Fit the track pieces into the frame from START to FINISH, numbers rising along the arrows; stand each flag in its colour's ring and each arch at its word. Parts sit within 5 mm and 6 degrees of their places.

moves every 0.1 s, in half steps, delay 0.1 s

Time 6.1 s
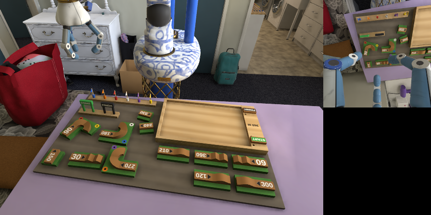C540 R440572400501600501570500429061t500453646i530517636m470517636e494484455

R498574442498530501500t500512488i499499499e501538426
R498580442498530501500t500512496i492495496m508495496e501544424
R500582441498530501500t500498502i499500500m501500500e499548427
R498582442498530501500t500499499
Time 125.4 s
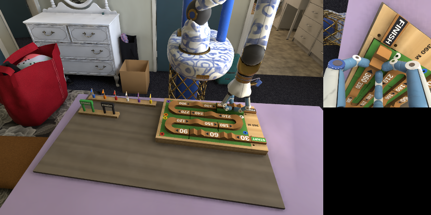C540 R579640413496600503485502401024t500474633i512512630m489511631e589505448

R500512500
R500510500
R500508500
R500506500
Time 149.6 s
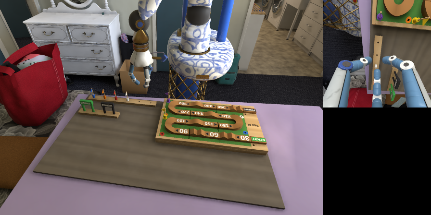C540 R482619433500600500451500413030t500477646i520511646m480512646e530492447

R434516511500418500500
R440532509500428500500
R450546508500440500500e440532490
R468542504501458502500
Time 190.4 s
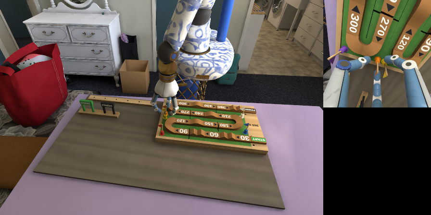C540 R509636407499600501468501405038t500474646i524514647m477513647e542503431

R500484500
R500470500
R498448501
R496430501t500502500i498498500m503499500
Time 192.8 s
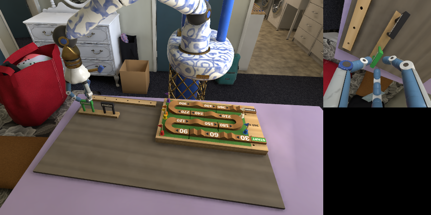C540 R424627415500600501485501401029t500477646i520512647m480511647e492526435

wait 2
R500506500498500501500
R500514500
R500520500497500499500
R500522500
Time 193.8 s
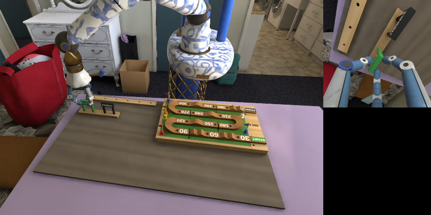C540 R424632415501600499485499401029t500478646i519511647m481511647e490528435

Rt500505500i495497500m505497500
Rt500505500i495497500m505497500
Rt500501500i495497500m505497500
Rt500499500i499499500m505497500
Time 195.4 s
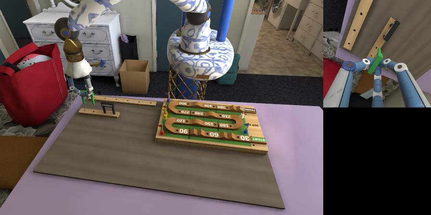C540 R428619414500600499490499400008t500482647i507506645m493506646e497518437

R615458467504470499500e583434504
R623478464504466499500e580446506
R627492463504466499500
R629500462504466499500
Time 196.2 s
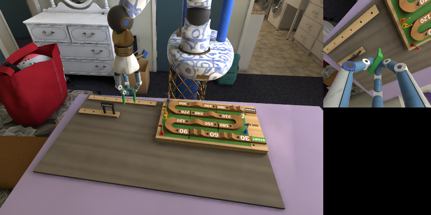C540 R477609401499600502535502406008t500482647i507506645m493506646e528497440

R627500465502466499500e559484508
R625500464502466499500e559488506
R625500464502466499500m504494496
R625498465502466499500
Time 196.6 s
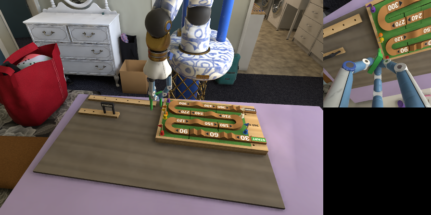C540 R503609394498600503557504418008t500482647i507506645m493506646e541493442

R625498465503466501500
R627500463503466501500m505495497
R627500463502466499500
R625500465502466499500
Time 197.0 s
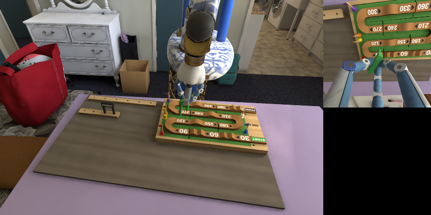C540 R530609387495600504575506435008t500482647i507506645m493506645e551493443

R625500465500466500500e553514493
R625500464500466500500
R625500465500466500500
R624504466501466502500
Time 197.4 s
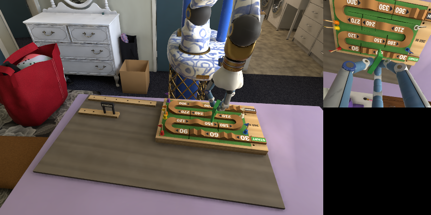C540 R556609380494600504589507455008t500482647i507506645m493506646e562496442

R622512467501466502500
R606530470500470500500
R585548477497476499500
R556560484497484499500
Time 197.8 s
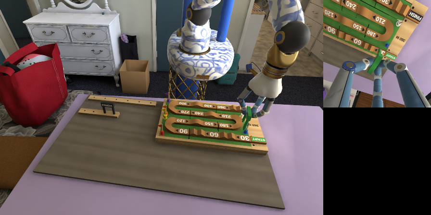C540 R580612374492600503597509477008t500482647i507506645m493506646e572503438

R535560491498490501500
R515546495
R504530499
R498514501499500498500
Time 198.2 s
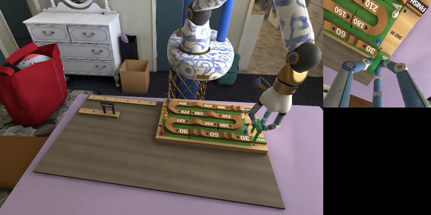C540 R589623372491600502599509486008t500482647i507506645m493506646e577511432

hold
hold
hold
hold
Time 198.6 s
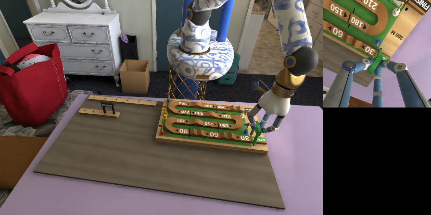C540 R589625372492600501599509486008t500482647i507506645m493506646e577512432

hold
R502500499503502497500
R506502498504502492500
R503506497
R500510500
R501512502
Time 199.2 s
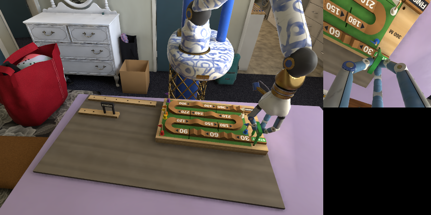C540 R590626371495600503599506485008t500482647i507506645m493506646e575512430

R500512500
R500512500
R500512500e510508497
R501510502
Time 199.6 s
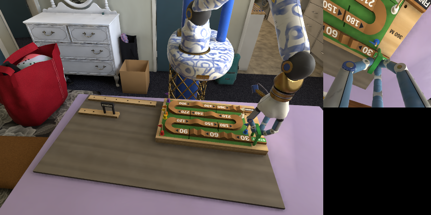C540 R590628371495600503599506485008t500482647i507506645m493506646e576514429

hold
hold
R500502500
hold
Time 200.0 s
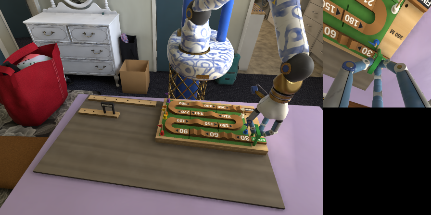C540 R590629371495600503599506485008t500482647i507506645m493506645e577514429

Rt500504498i497497498m503497498
R500500500t500501500i499500500m501500500
Rt500499500i501500500m499500500
Rt500499500i502501500m498501500
Rt500498500i502501500m498501500
Rt500498500i503501500m497501500
Rt500493499i510505500m489505500
Rt500495500i510504501m490504501
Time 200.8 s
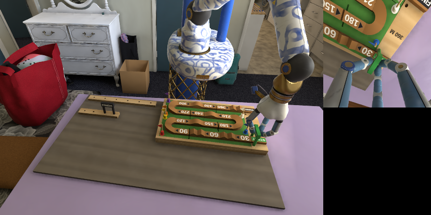C540 R590629371495600503599506485013t500479647i509507645m491507646e577514429

R500498500t500498499m491504501
R500496500t500502500i505502501
R500490500
R498480501
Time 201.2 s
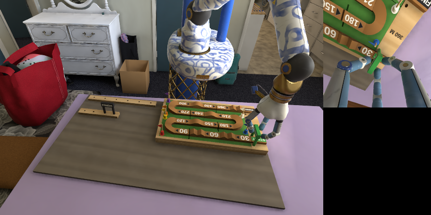C540 R590629371495600503599506485029t500475647i518511646m482512646e577514429

R496464501500502500500m499500500
R492446502
R481444506500506500500
R458462514502514499500
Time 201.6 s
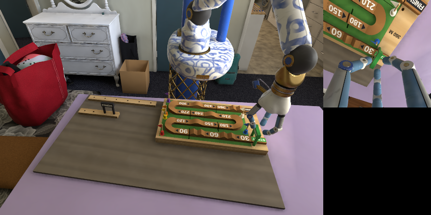C540 R589622371495600503599505484030t500477647i519512646m480512647e575510432

R429482521502522499500
R402494528500530500500
R383498534499536498500
R372500540499540498500
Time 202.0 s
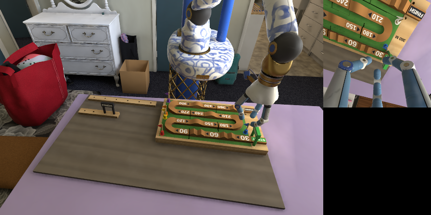C540 R576617375496600504595505470030t500477647i519512646m480512647e569503436

R368500539500542500500e454476515
R369498538500542500500
R370500540500542500500
R366500541500542500500
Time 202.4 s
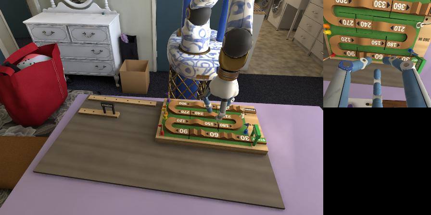C540 R549617383498600504582503443030t500477647i519512646m480512647e558498439

R366500541500542500500
R368500539498540501500
R368500539498540501500e451502497
R368500541501542502500
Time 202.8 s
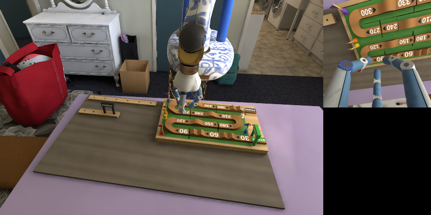C540 R521617390500600503562502421030t500477647i519512646m480512647e546496440

R370500540501542502500
R368500541498542501500
R368498541498540501500
R368500541499540503500
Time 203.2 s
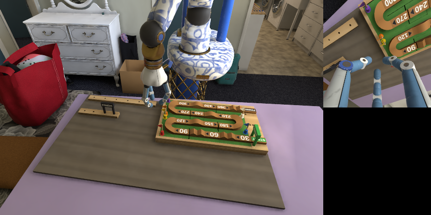C540 R494617398501600502536502407030t500477647i519512646m480512647e534497438

R369502538499542503500
R370508540499542503500e434536486
R378520538499538503500e434544484
R395538532499532503500e434550484
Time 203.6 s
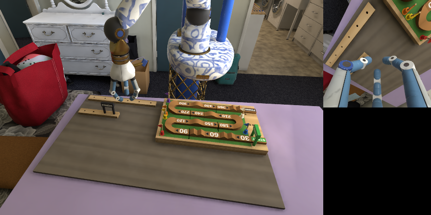C540 R467618406501600501506501400030t500477647i519512646m480512647e520503436

R418544525499526503500e441548488
R444538516499518503500e457536491
R471524509499510503500e475522495
R489510504e491508499
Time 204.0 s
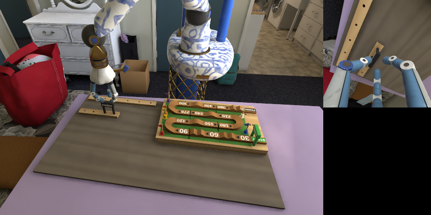C540 R448626411501600501487501401030t500477647i519512646m480512647e508513433

R498502501e500502500
Re502500499
hold
hold
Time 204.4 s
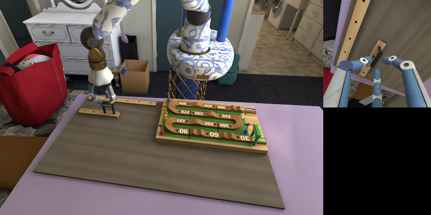C540 R447627412500600500485500401030t500477647i519512646m480512647e507514433

R500508500
R502516499497500499500
R500520500
R501522502500500500500
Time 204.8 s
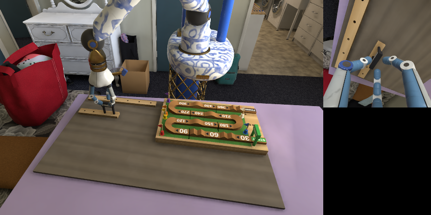C540 R447629411501600499485500401030t500477647i519512646m480512647e506514433

R500520500
R502514499t500503500i498498500m502498500
R500508500t500505500i497497500m504497500
Rt500505500i497497500
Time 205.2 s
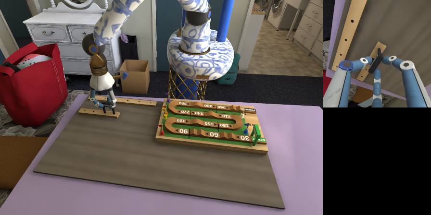C540 R447633411500600500485500401028t500478647i519511646m481511647e505517432

Rt500505500i496498500m505498500
R500500500t500505500i496498500m505498500
Rt500505500i496498500m505497500
Rt500500499i496497500m500499500
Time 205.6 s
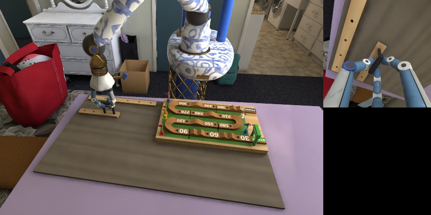C540 R447633411500600500485500401018t500483647i515509647m486509647e505517432

Rt500499499i495497500
Ri495496499
Rt500504499i498498499m503497499
Rt500508497i496497496m508495496
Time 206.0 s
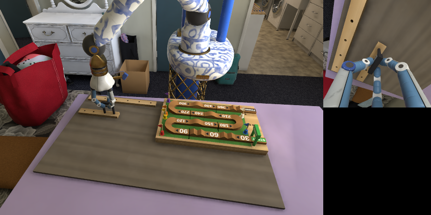C540 R447633411500600500485500401017t500482647i511507647m486508647e505517432

R500498500t500510496i494496495m510494495
R500488500i494495496m508495496
R503472501t500508497i496494498m504495498
R511446501500496500500t500507497i498494498m502494498
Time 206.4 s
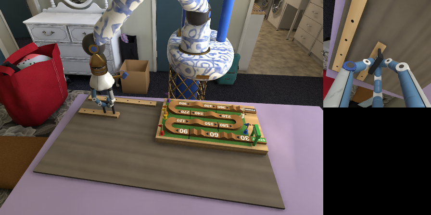C540 R447632411500600500485500401010t500484646i509508645m491508645e505516432

R525424500500492500500i496495497m504495497
R552412498502484499500
R578412500502478499500
R604428498502468499500e581430537
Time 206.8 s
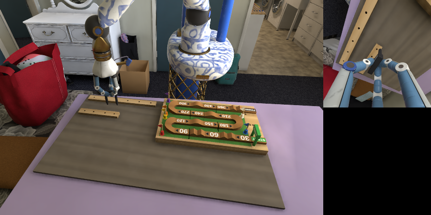C540 R455616411500600500493500400010t500484647i508507645m492507645e512506437

R621450498504462499500
R632474497504460499500
R634492498504460499500
R634498498504460499500
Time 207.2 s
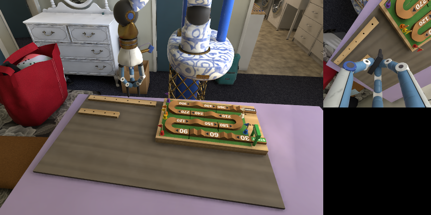C540 R480607412499600501519501402009t500484647i508507644m492507645e529493446

R636500498504458499500
R636500498504458499500
R634500498504460499500
R634500498504460499500
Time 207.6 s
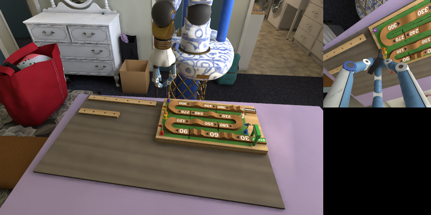C540 R508607412498600502547503412009t500484647i508507644m492507645e540486455

R634500498502460499500
R636498498502460499500
R636498498503458501500
R634500498503458501500
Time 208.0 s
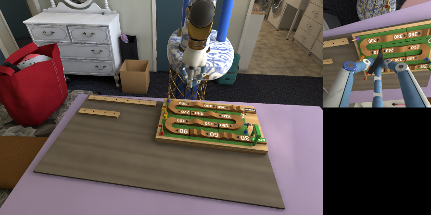C540 R535607412496600503570505429009t500484647i508507644m492507645e548483462

R634500498502460499500e542502507
R634500498502460499500
R636500498502460499500
R634508498502460499500
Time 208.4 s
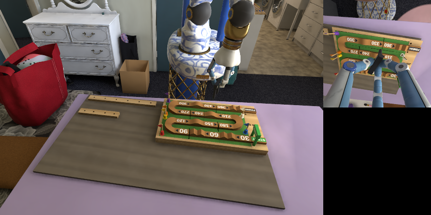C540 R563607413493600503588507453009t500484647i508507644m492507645e557483464

R630516498500460500500
R615536498500464500500
R596554498500472500500
R566566497501482497500
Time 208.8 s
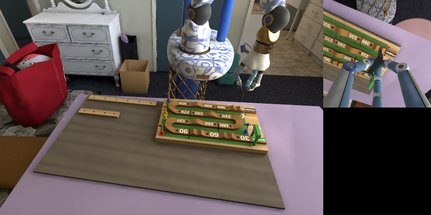C540 R588612413491600502597509478009t500484647i508507644m492507645e567487461

R540564500499488498500
R516550499499494498500
R506530500
R499514498
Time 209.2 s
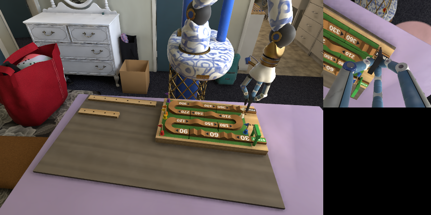C540 R595624413491600502599509486009t500484647i508507644m492507645e577494453

hold
hold
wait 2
R500500500
R500500500499500503500
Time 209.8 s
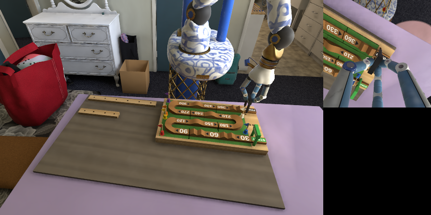C540 R595625413492600501599508485009t500484647i508507644m492507645e577495452

R502502499499500504500
R502506499
R501510502
R499512503
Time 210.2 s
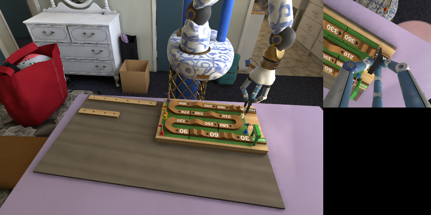C540 R596626413490599501598510485009t500484647i508507644m492507645e579496452

R500512500
R500512500
R500512500
R500512500
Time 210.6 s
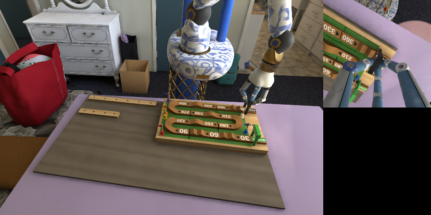C540 R595628413490599501598510485009t500484647i508507644m492507645e580497451

R500508500
hold
R500500500
hold
hold
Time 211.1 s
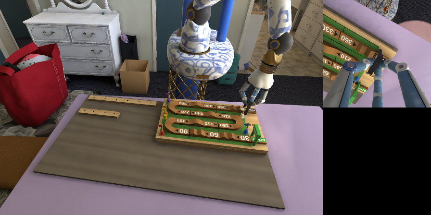C540 R595629413490599501598510485009t500483647i508507644m492507644e580498450

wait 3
Rt500505498i498497499m502497499
R500498500t500501500i500499500m500499500
Rt500499500i501500500m499500500
Rt500498500i502501500m499501500
Ri502501500m498501500
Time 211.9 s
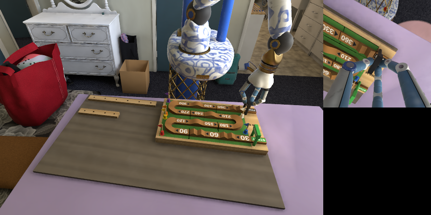C540 R596629413490599501598510485011t500482647i508508645m492508645e580498450

Rt500498500i503501500m497501500
Rt500495500i507503501m492503501
Ri508503501m492503501
R500498500t500498500i508503502m492503502
R500494500t500500499
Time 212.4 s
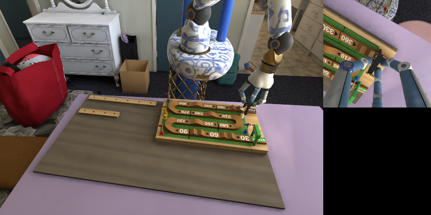C540 R596629413490599501598510485023t500477647i514510645m486510645e580498450

R500486500
R498476501t500498499i503501500m497501500
R499456503t500492500i508504500m492504500
R499438503t500487500i512506500m488506500
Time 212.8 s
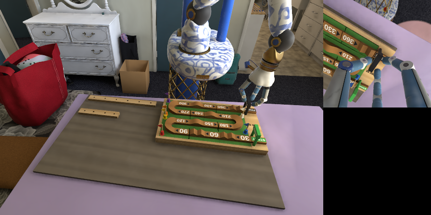C540 R596627413490599501598510485029t500477646i519512646m481512647e579496451

R499424509501500497500t500484500i515508500m485508500
R496418514500500494500t500487500i513507500m487507500
R496416520499500492500
R495422525499500490500
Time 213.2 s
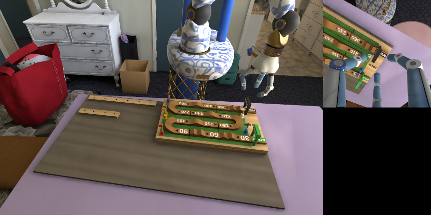C540 R595612415492600501599508485061t500461646i533519646m467519647e571488460

R495436525499500492500
R495454523499502492500
R497476516
R499492509501500497500
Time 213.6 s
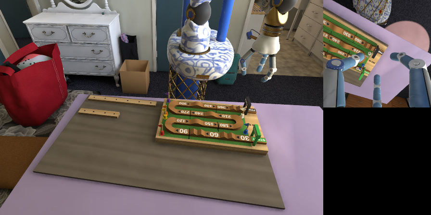C540 R594598420499600499599501485069t500458646i537521646m463521646e560482471

hold
R500502500
hold
hold
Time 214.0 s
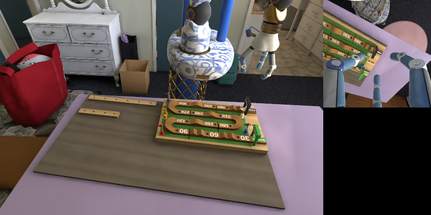C540 R594597421500600500599500485069t500458646i537521646m463521646e559482472

hold
hold
hold
hold
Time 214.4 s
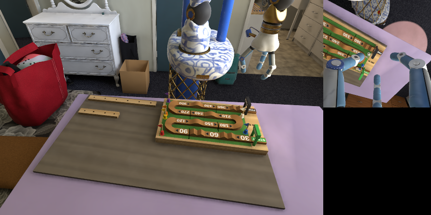C540 R594597421500600500599500485069t500458646i537521646m463521646e559482472

hold
hold
hold
hold
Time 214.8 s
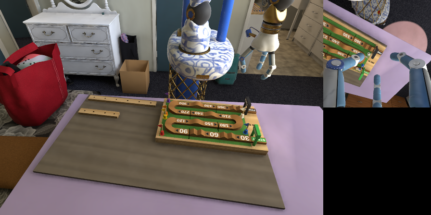C540 R594598421500600500599500485069t500458646i537521646m463521646e559482472

done
